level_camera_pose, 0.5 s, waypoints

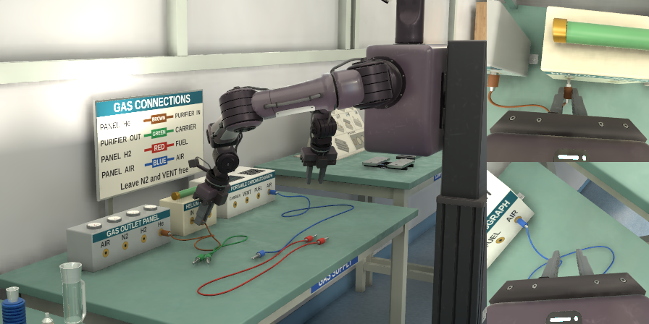R 237 469 2298, -9 91 41, 98 0 21, 31. L -124 519 1970, -36 91 22, 53 0 85, 14. Base. Camera 1307, 0 17 98, 100 0 0
R559617825491591541598500521031 L469630743464591522553500585014 B500500500

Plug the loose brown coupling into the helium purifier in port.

L464629746464590523553500585000
